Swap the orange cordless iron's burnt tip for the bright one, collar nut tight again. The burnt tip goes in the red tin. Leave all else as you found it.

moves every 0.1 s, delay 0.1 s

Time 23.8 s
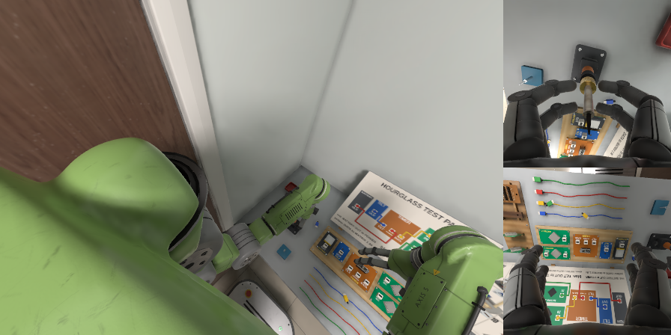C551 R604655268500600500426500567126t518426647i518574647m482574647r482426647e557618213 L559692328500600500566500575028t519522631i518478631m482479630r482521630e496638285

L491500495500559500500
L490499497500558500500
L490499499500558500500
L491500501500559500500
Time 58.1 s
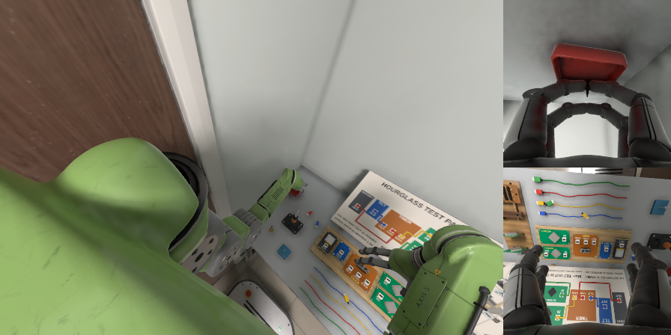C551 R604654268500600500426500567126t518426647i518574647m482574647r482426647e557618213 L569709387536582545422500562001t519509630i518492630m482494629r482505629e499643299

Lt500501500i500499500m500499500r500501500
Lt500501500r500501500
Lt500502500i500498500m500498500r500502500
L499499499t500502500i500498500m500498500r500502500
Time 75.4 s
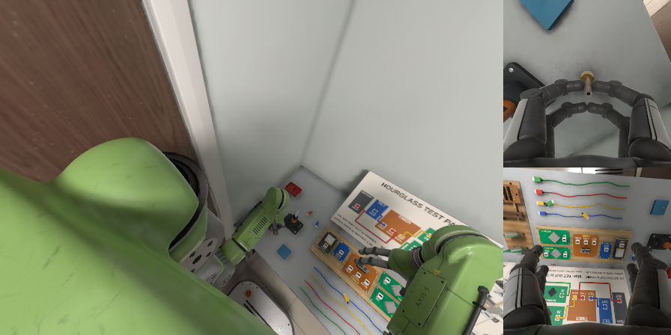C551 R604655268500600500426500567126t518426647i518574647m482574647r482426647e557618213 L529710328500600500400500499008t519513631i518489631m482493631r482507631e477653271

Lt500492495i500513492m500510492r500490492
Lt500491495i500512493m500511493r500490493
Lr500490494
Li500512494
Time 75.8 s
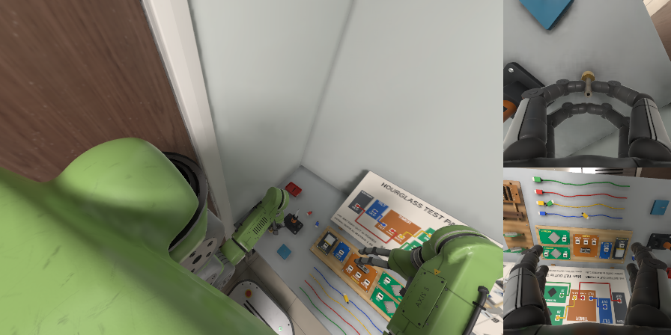C551 R604655268500600500426500567126t518426647i518574647m482574647r482426647e557618213 L529710328500600500400500499004t519511630i518491630m482494629r482506629e477653271

hold
hold
L500497499
L500493499
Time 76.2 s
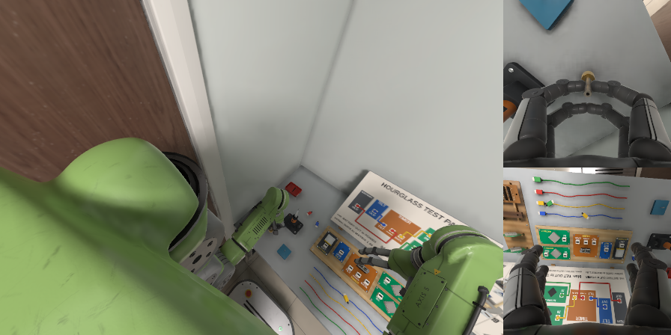C551 R604655268500600500426500567126t518426647i518574647m482574647r482426647e557618213 L529710328500600500400500499003t519511630i518491630m482495629r482506629e477653271

L500490500
L500486500
L500477500
L501466499
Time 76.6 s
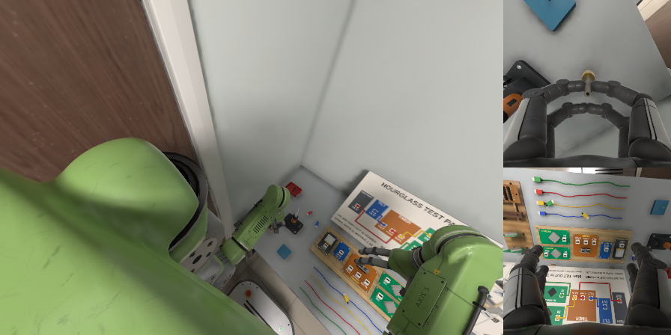C551 R604655268500600500426500567126t518426647i518574647m482574647r482426647e557618213 L529705328500600500400500499003t519511630i518491631m482495629r482506629e477653272

L505455501500498500500
L511448503500496500500
L514450504500496500500
L515455504499496500500
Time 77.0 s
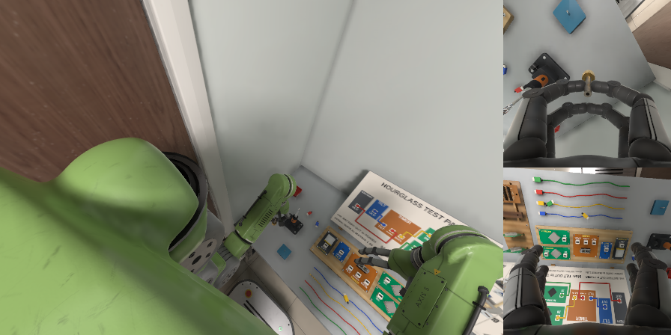C551 R604655268500600500426500567126t518426647i518574647m482574647r482426647e557618213 L532686329501600501400501496003t519510630i518491631m482495629r482506629e481650275

L517457505499496501500
L521453506500495501500
L527455508500493500500
L531465509500493499500
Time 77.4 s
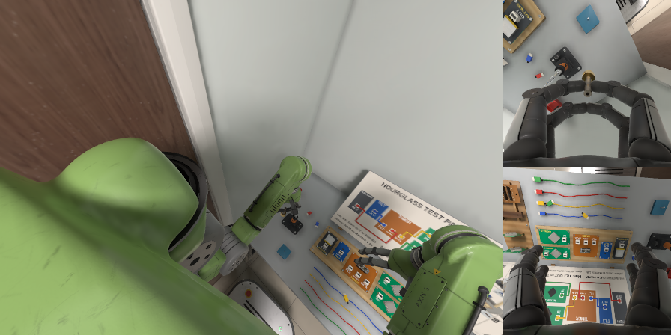C551 R604655268500600500426500567126t518426647i518574647m482574647r482426647e557618213 L540668332499600500401499489003t519510630i518491631m482495629r482506629e487635281

L531479509500494499500
L525492508500496499500e518491513
L518500505e512496508
L512505503e508500505
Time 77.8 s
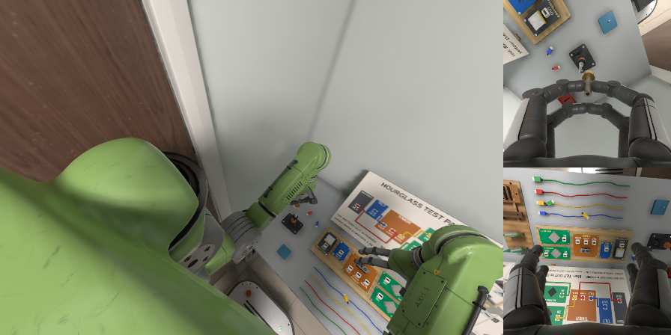C551 R604655268500600500426500567126t518426647i518574647m482574647r482426647e557618213 L552661335500600499402500481003t519510630i518491631m482495629r482506629e496625288

L507505501
L503502500
hold
hold
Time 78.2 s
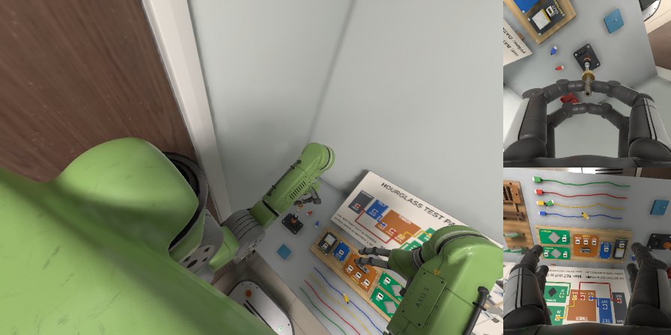C551 R604655268500600500426500567126t518426647i518574647m482574647r482426647e557618213 L555663336500600499402500481003t519510630i518491631m482495629r482506629e499625290

Li500513492
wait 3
L499503500500500501500
L500506500
L501509500500500501500e501501501
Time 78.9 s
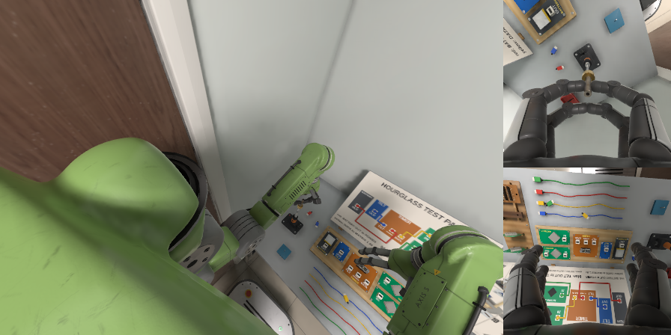C551 R604655268500600500426500567126t518426647i518574647m482574647r482426647e557618213 L555663336500600500402500481003t519511630i518491631m482495629r482506629e499626290

L501509500e501501500
L500510499e500503500
L500511499
L499510499500500500500
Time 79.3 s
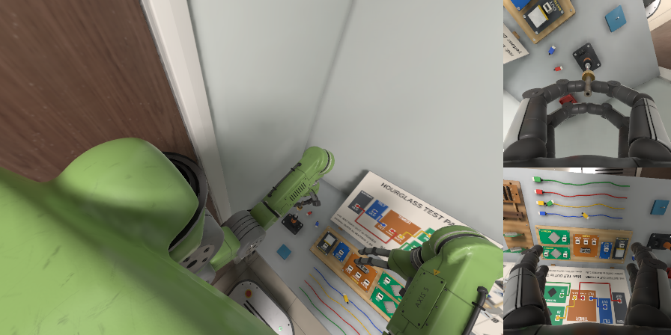C551 R604655268500600500426500567126t518426647i518574647m482574647r482426647e557618213 L555667336499600499402499481003t519511630i518491631m482495629r482506629e499627289

L500507499
L499505499
L499503499500498500500
L498502499500493500500
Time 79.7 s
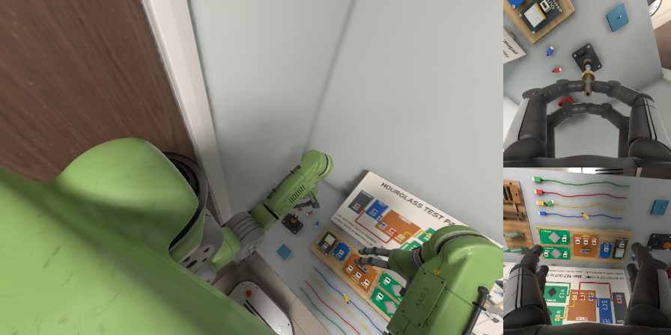C551 R604655268500600500426500567126t518426647i518574647m482574647r482426647e557618213 L556671336499600499402498481003t519511630i518491631m482495629r482506629e499629289

L497501499501487500500
L496501499501484500500
L496501498501484500500
L496500498501484500500
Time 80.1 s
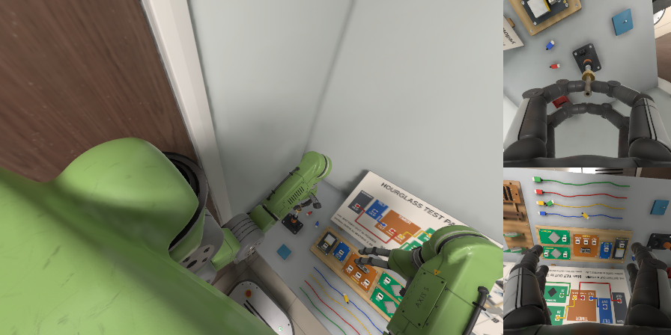C551 R604655268500600500426500567126t518426647i518574647m482574647r482426647e557618213 L555672336499600500406499466003t519511630i518491631m482495629r482506629e498630289

L496500498501483500500
L496500498500483500500
L496500498500484500500
L496500498501484500500
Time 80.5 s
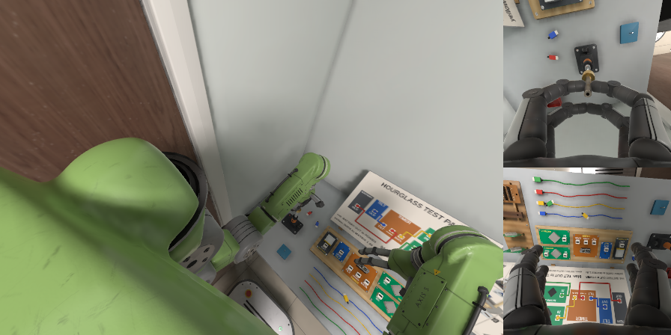C551 R604655268500600500426500567126t518426647i518574647m482574647r482426647e557618213 L553672336499600500417499444003t519511630i518491631m482495629r482506629e498632288

L496500497501484501500
L498500497501484501500e499497498
L499501497501485500500
L499500498501490500500
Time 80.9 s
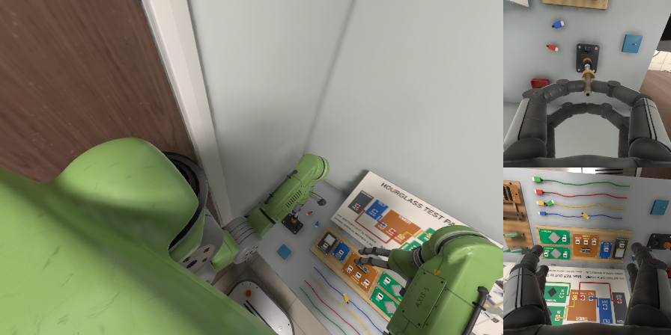C551 R604655268500600500426500567126t518426647i518574647m482574647r482426647e557618213 L552673335498600501433499426003t519511630i518491631m482495629r482506629e497633287

hold
L500499500
hold
hold
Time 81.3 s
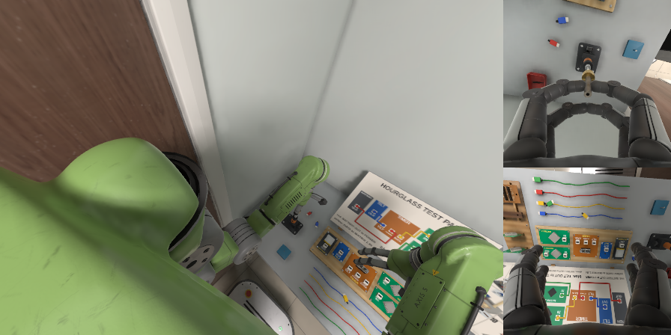C551 R604656268500600500426500567126t518426647i518574647m482574647r482426647e557619213 L552674335497600502440500420003t519511630i518491631m482495629r482506629e497634287

L499501499500500498500
L498503499500500497500
L498505499501500496500
L498507499501500496500
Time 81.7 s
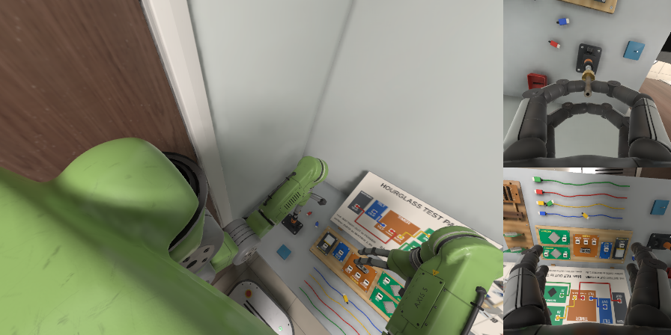C551 R604656268500600500426500567126t518426647i518574647m482574647r482426647e557619213 L552674335499600502440501420003t519511630i518491631m482495629r482506629e496635287

L499511499
L499514500
L500514500
L499513499
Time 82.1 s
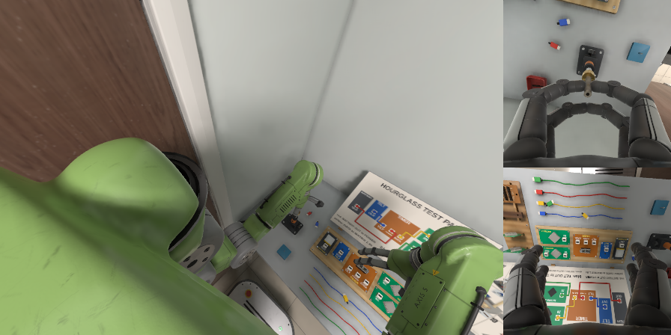C551 R604655268500600500426500567126t518426647i518574647m482574647r482426647e557619213 L552679335503600502440504420003t519511630i518491631m482495629r482506629e494639286

L499510499
L499507499
L499505499
L499504500t500494497i500510494m500508495r500492495
